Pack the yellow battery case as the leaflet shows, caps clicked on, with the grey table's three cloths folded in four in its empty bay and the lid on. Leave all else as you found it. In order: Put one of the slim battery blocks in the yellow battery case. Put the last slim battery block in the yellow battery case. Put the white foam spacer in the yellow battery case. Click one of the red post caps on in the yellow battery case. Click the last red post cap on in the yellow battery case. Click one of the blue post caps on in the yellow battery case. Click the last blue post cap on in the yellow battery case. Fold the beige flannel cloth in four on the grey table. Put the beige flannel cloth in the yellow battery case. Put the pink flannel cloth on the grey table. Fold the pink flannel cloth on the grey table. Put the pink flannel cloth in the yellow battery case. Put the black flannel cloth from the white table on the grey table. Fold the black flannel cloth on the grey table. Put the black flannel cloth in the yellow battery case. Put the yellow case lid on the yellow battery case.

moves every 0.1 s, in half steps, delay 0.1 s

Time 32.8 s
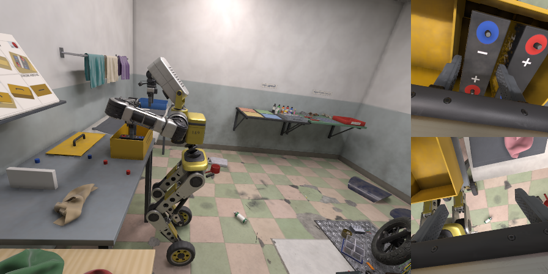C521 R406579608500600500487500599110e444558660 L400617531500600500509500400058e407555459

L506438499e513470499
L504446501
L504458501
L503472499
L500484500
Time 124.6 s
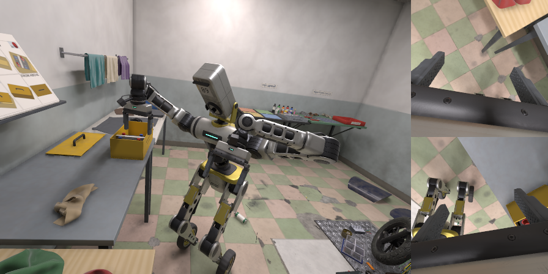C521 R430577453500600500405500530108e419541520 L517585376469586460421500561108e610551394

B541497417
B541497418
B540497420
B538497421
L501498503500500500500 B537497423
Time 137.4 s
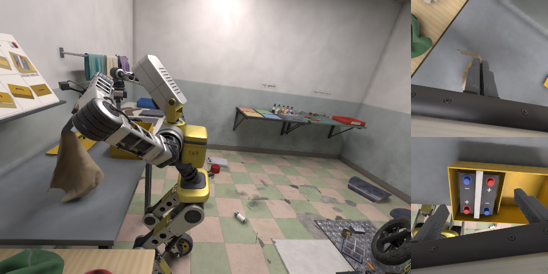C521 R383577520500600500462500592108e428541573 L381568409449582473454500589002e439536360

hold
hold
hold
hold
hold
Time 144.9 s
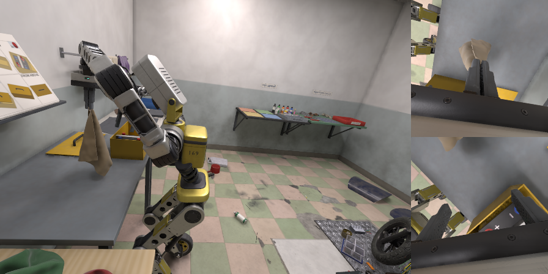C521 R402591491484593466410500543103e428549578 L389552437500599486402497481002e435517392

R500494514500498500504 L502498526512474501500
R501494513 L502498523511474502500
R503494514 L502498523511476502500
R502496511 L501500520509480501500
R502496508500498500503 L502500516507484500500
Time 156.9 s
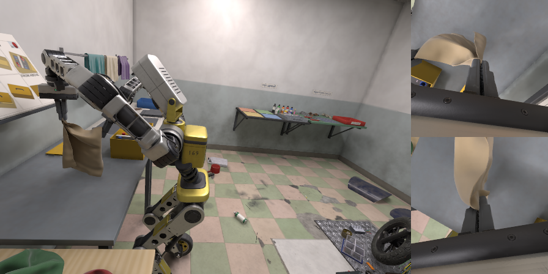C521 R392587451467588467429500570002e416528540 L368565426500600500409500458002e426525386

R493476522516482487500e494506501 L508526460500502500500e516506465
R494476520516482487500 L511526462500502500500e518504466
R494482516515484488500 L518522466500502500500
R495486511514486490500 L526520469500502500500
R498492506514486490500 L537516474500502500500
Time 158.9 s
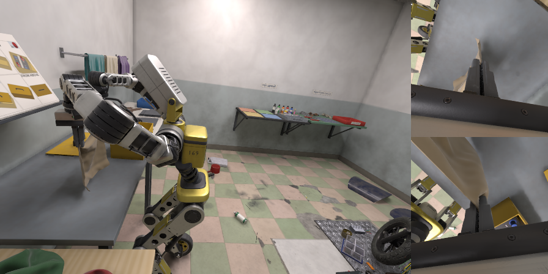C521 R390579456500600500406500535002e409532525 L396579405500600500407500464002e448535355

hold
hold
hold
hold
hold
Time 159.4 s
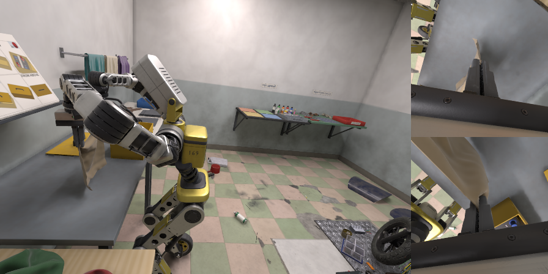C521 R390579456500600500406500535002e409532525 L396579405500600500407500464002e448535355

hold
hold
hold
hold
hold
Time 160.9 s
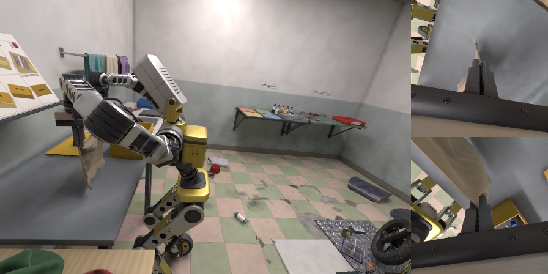C521 R390579456500600500406500535002e409532525 L396579405500600500407500464002e448535355

hold
hold
hold
R498502503 L498504499
R498506503500502500500 L498508499
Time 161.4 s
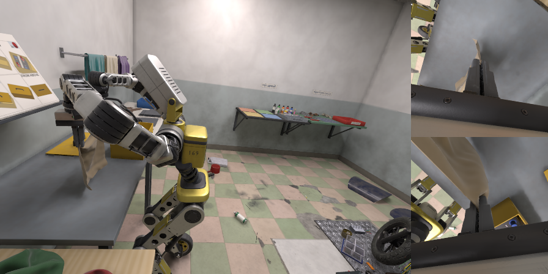C521 R390579456500600500406500535002e409532525 L396579405500600500407500464002e448535355

R496512502500504500500 L497514498
R496518499500506500500 L497520498
R496524499499506502500 L497528498
R494528498499508502500e498504503 L494534498
R489532498500510500500e496506499 L487536498
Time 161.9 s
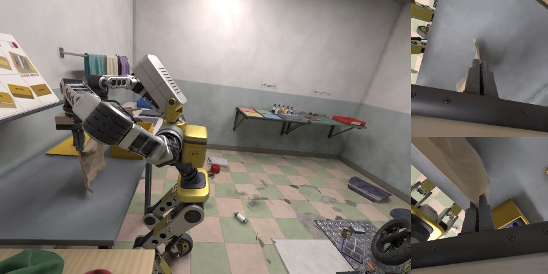C521 R389583456500600500407500538002e408534525 L396584405500600500407500464002e447536355

R483536496500510500500e492510497 L482538498
R475536498500510500500 L476536496
R471532497499510502500 L470534494500502500500
R468532498499512502500 L467532495
R466530497500512500500 L466532494498502499500
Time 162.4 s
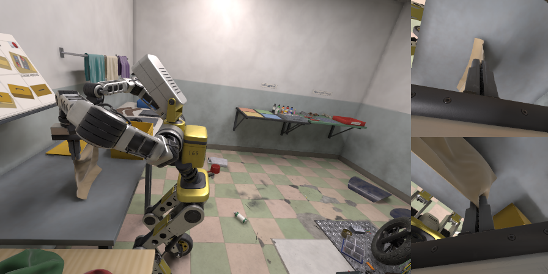C521 R384592455500600500411500546002e405537524 L391593405500600500407500464002e443539355

R463530497500512500500 L466530494
R463532497499512502500 L466530494499502502500
R465530498499512502500 L465532495499504502500
R465530498499512502500 L466532494
R465532498499512502500 L464532493
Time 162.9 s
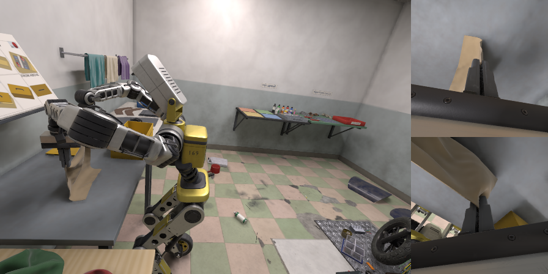C521 R375601454500600500416500554002e402542520 L382602404500600500406500466002e436541357

R465530498500510500500 L464532493500502500500
R463530497500510500500 L466532494
R463530497499512502500e494516484 L466532494497502501500
R465530498499514502500 L466532494497504501500
R465530498499512502500 L466530494e471526507
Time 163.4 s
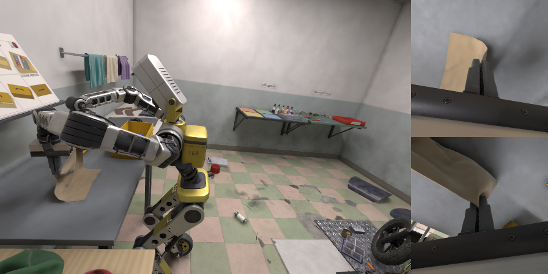C521 R366609452501600500421500562002e399548516 L372610402500600500405500468002e430544360

R467528499499510502500 L468528493
R469524499500510500500 L471526493
R476520500502510501500 L476522496500502500500
R480516501501508503500 L482518495
R484510502 L486512496
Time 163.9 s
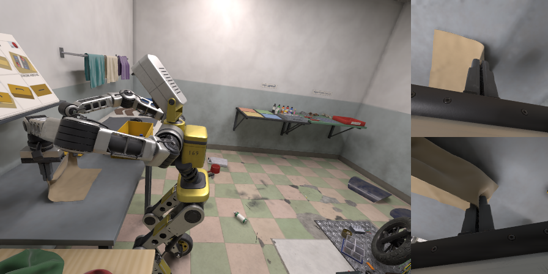C521 R358616451501600500427500569002e397554511 L365617402500600501405500470002e424549362

R489506502 L492508497
hold
hold
R498500503500502500500 L498502496
hold
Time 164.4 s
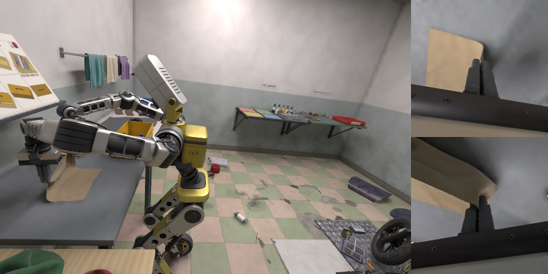C521 R357618451500600500428500569002e397555510 L363619401500600501405500470002e423550362

hold
hold
R499500504 L503502499
R502500504499500502500 L506504502
R507502507499498502500 L511504502
R513504509500496500500 L517504504
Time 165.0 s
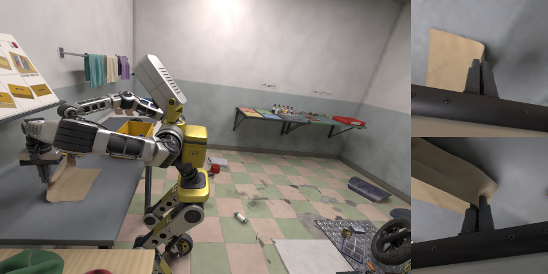C521 R357618451500600500428500569002e397555511 L364619402500600501405500470002e423550362

R518504509500492500500 L523508508498498499500
R521506512500490500500 L528510512
R524510514500490500500 L531512511
R528514512499492502500 L533516512498498499500
R528518512500492500500 L533518512
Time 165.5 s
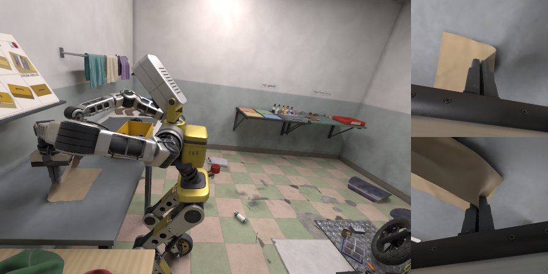C521 R363621454500600500422500562002e397553516 L371621405500600500405500469002e425550360

R527522511500492500500 L531520511500498500500
R527524511500492500500 L529524510
R527524511500492500500e501496513 L529526510
R524526511500492500500 L529526510
R523526508500494500500 L528526509
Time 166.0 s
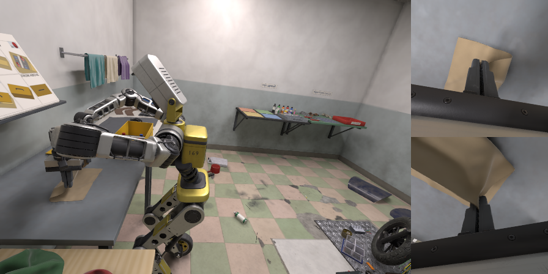C521 R371627457500600500417500556002e397553521 L380627408500600500405500467002e427551358

R523530508500496500500 L525530510500498500500
R520532509500496500500 L523532508
R517532507498496499500 L520530506e497524491
R516530506 L518528505
R514524504501498498500 L517524504
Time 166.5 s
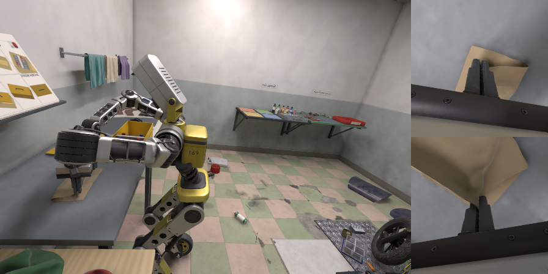C521 R377635459500600499415500552002e396555524 L386636410500600500406500467002e427554356

R511518502500498500500 L512518503
R508514503500498500500 L508512503
R503508502 L503508502
R502504501 L502504501
hold
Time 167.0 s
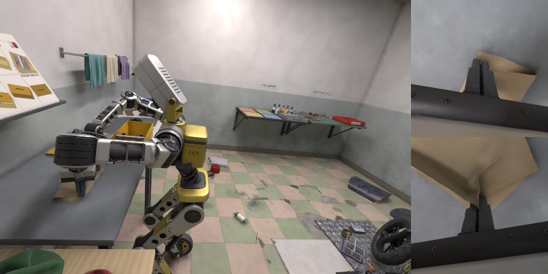C521 R379639459500600500414500551002e396557524 L389640411500600500406500467002e426556356

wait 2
R502500501
R503500502
R505502503
R508502506 L500502500
R509502508
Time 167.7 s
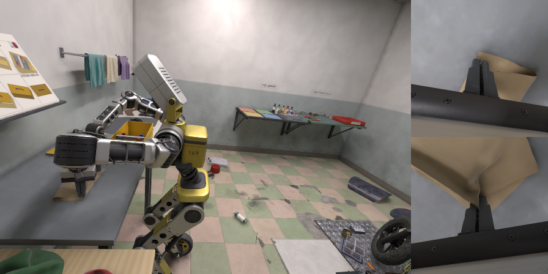C521 R380640460500600500414500551002e396556524 L389640411500600500406500467002e426556356

R507502507 L497502501
R507502504 L497502501
R505502503
hold
hold
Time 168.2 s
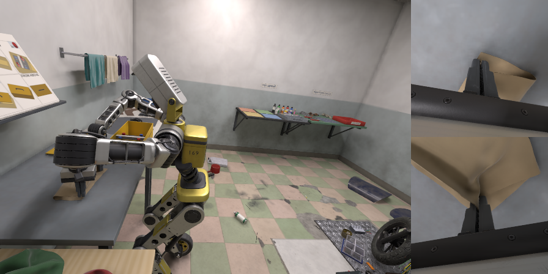C521 R382640461500600500414500551002e396556526 L388640411500600500406500467002e426557356

hold
R499502502500500500520 L501502498500500500520
hold
R500500500 L500500500
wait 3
R500494500 L500494500
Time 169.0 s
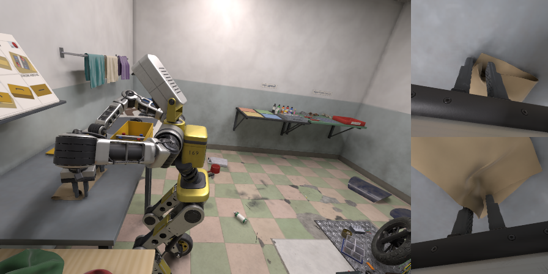C521 R382640461500600500414500551022e396556526 L388640411500600500406500467022e426557356

R500486500 L500486500
R499474502 L501474498
R499464502500500500504 L499464497500502500503
R498456503500502500500e512474508 L497456493500506500500
R496452507500504500506e513470509 L495450489498510499506
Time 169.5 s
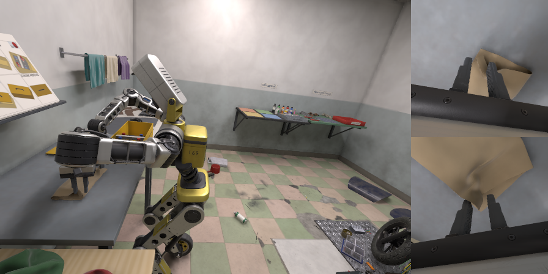C521 R381633462500600500414500551026e397553527 L388633411500600500405500468025e428555355

R490452508500508500500 L494448484500516500500
R487454508500510500507 L490450479500522500507
R487456508500512500500 L487452477500526500500
R484456509500512500506 L485452476500528500506
R483458510500512500500 L486454474498530499500
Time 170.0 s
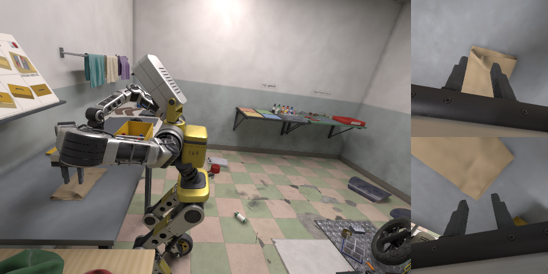C521 R378620464500600500419500559045e400547530 L386619405500600500401500487045e433552352

R486458510500512500504 L486454474498528499504
R486464510500512500500 L488458478500524500500e511490498
R487470508501510498500 L491466482500520500500e510490499
R492478504501506498500 L492478487500514500500e504494501
R496488502500504500500 L494486491500510500500
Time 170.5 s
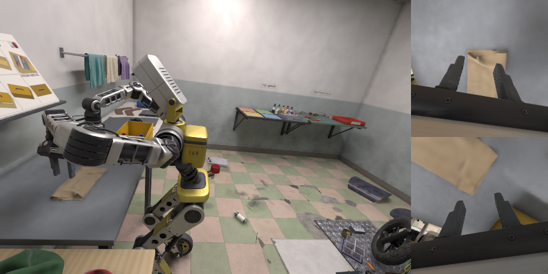C521 R375610467500600500426500567048e402544532 L382608399500600500401500510049e436550351

R499496502
hold
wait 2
R500502500500502500500
R499504497500504500500
R499510497500508500500
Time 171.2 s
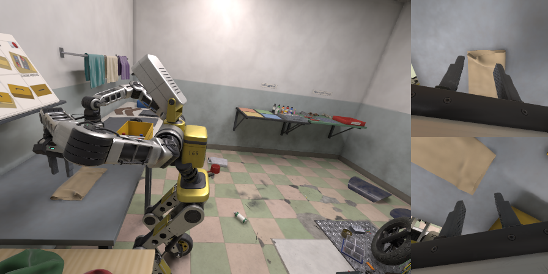C521 R374609467500600500427500568048e402543532 L382607398500600500401500513049e437550351

R499514497500512500500
R499520494500516500500
R497524493500518500496
R497530493500524500500e497500486
R498534492500528500495
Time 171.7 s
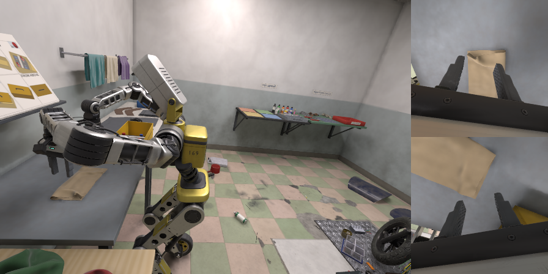C521 R374614466500600500436500577047e401544531 L382607398500600500401500513049e437550351

R499536490500530500500
R497538491500532500497
R497540491500532500500
R497540491499532502497
R498540489499532502500
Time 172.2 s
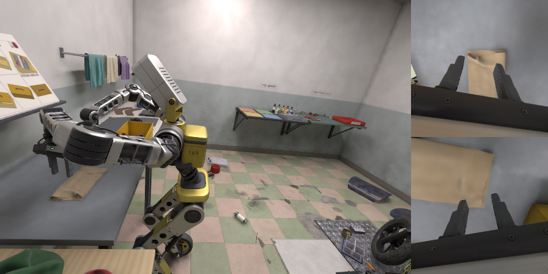C521 R373624463501600500461500592039e400547526 L382607398500600500401500513049e437550351

R498540489500532500500
R497538491500528500500
R497536493500522500500
R499534497500514500500
R501532498e498508489
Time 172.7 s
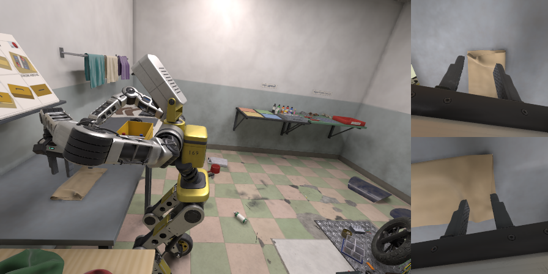C521 R373634461500600500486500599036e398551522 L382607398500600500401500513049e437550351

R500526500
R500520500500500500500
R500514500
R500508500500500500497
R500510500500500500492
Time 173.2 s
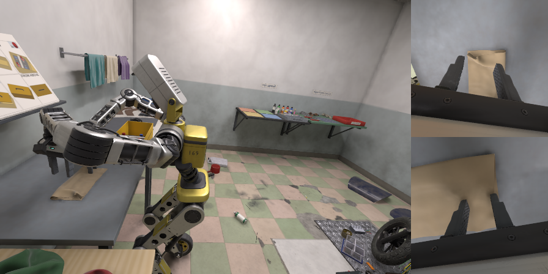C521 R373641460500600500491500600036e397553520 L382607398500600500401500513049e437550351

hold
hold
hold
R500508500500500500495
hold
hold
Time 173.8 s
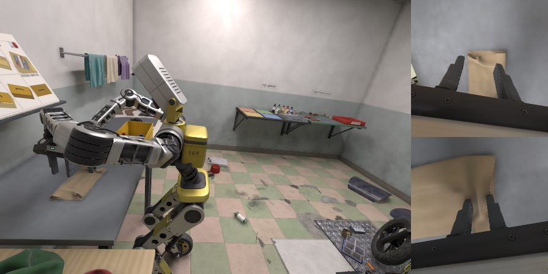C521 R373641460500600500491500600023e397553519 L382607398500600500401500513049e437550351

R500510500498498499500
R500510500498498499495
hold
hold
hold
R502510501500500500494
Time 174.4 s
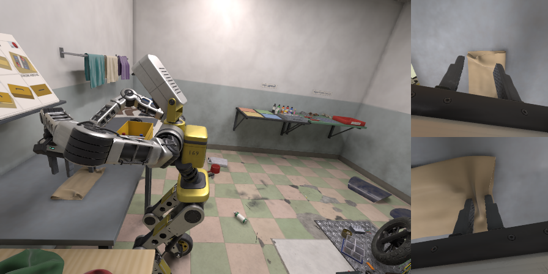C521 R373641460500600500491500600019e397553520 L382607398500600500401500513049e437550351

hold
hold
hold
R501510498499500497496
hold
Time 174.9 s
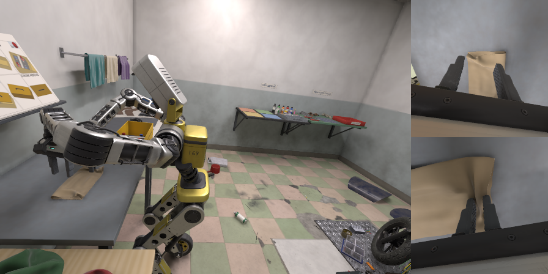C521 R373641460499600500491500600009e397553519 L382607398500600500401500513049e437550351

hold
R502510501500498500500
R502510501500498500495
R502510501500500500495
hold
hold
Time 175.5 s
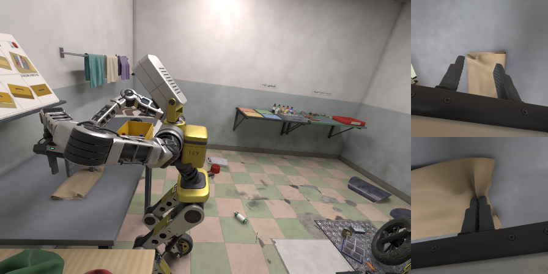C521 R373641460499600500491500600002e397553519 L382607398500600500401500513049e437550351

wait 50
R503506499
R503502499
R502494497
R501484496
R500472493
R501466491
R501462491
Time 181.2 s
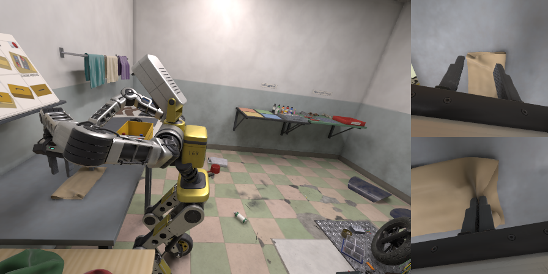C521 R373638459500600500491500600002e398552519 L382607398500600500401500513049e437550351

R502462489
R502462487
R503462485
R504462483
R502462482e509482487
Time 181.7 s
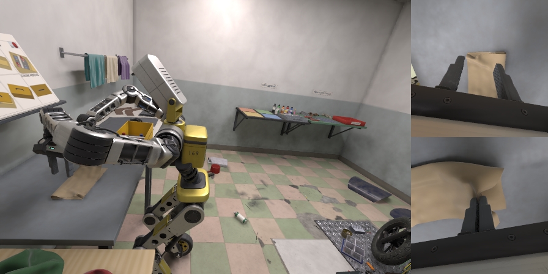C521 R373627456500600500491500600002e399547519 L382607398500600500401500513049e437550351

R503464481e510484485
R503464481e507488486
R503468481e506490487
R501468484e506490487
R503474485e507492490
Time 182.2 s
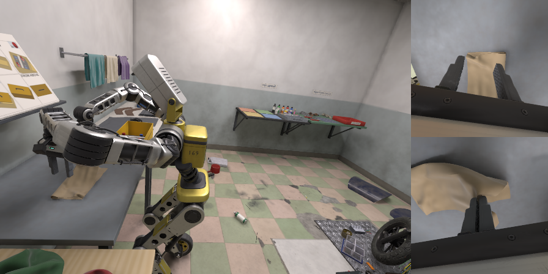C521 R374617451500600500491500600002e402543515 L382607398500600500401500513049e437550351

R502480489e506494492
R500488493e503496495
R501492496
hold
R500498500
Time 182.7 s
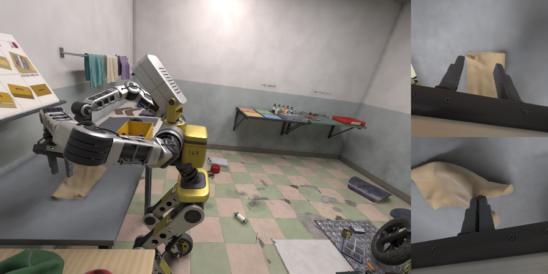C521 R375612448500600500491500600002e403542513 L382607398500600500401500513049e437550351

hold
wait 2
R499504502
R499506502
R499510504
R499516509
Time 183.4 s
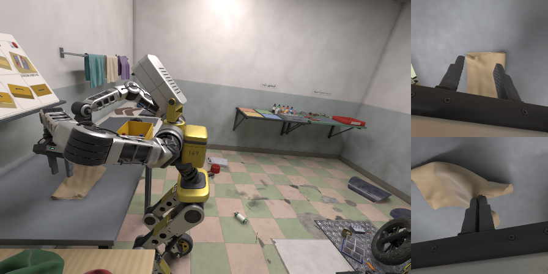C521 R374613448500600500491500600002e403542513 L382607398500600500401500513049e437550351

R497522512
R498526513
R499528516
R498530518
R496532517
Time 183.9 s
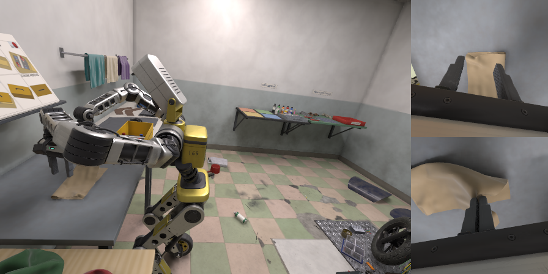C521 R374619452500600500491500600002e401544516 L382607398500600500401500513049e437550351

R496532517
R499532516
R499532516e496508507
R498534513e497508505
R497534512e494512506
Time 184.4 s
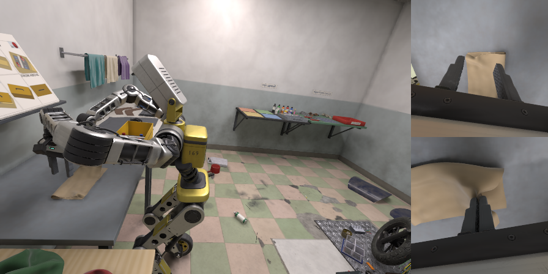C521 R373628457500600500491500600002e399547518 L382607398500600500401500513049e437550351

R497534512e494514506
R499534512e494514506
R501532510e493514503
R499528509e494512501
R498524506e497510501
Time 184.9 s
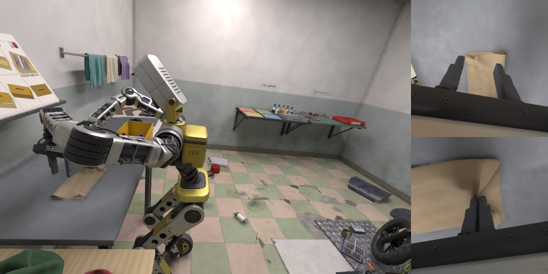C521 R373638460500600500491500600002e398551520 L382607398500600500401500513049e437550351

R499518504
R501512503
R499508502500500500510
hold
hold
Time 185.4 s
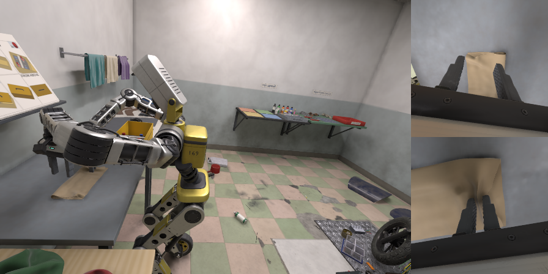C521 R373641460500600500491500600012e397553520 L382607398500600500401500513049e437550351

hold
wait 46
R502502501500500500508
hold
R499502502500500500508
hold
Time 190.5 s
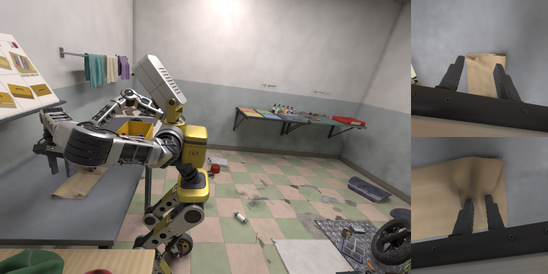C521 R373641460500600500491500600020e397553520 L382607398500600500401500513049e437550351

R500502500500500500507
hold
hold
hold
R499496502
R501488503500500500503
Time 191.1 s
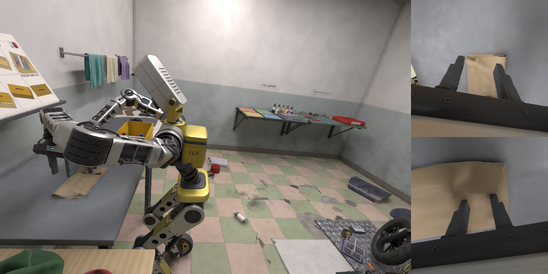C521 R373641460500600500491500600034e397553520 L382607398500600500401500513049e437550351

R499472504
R498460506
R500454507
R500456507
R498468506
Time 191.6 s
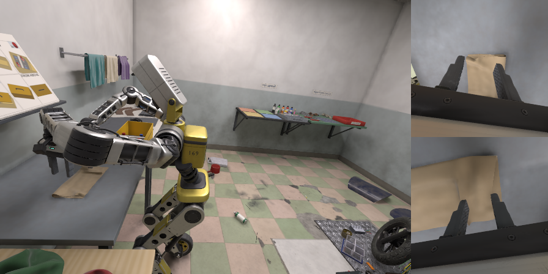C521 R373633462500600500491500600037e399549523 L382607398500600500401500513049e437550351

R499482502501500498503
R500492500
hold
hold
hold
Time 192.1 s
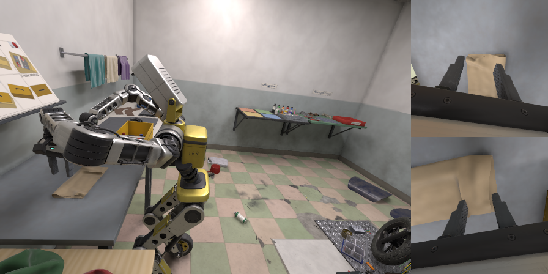C521 R372628463500600500491500600040e400547524 L382607398500600500401500513049e437550351

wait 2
R500502500
R499506502497500501500
R499510504
R499514504
R499520504498502499500
R498524506496504499500e497506505
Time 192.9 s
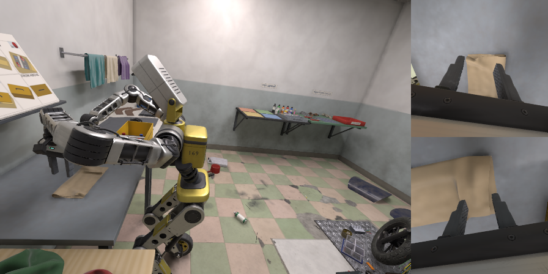C521 R372631463500600499491501600040e399548525 L382607398500600500401500513049e437550351

R499528509496504499500
R499530509497502501500
R499530504497502501500
R499528502
R499522502
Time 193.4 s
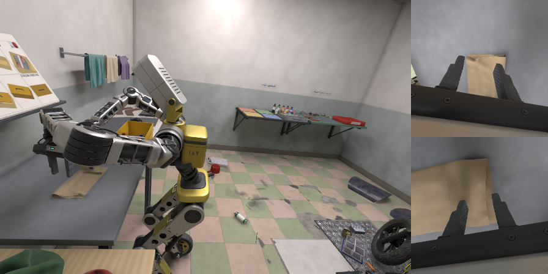C521 R372639465500600496494504600040e398551527 L382607398500600500401500513049e437550351

R500516500
R501512498
R501508498500500500494
hold
R499508497498500499493
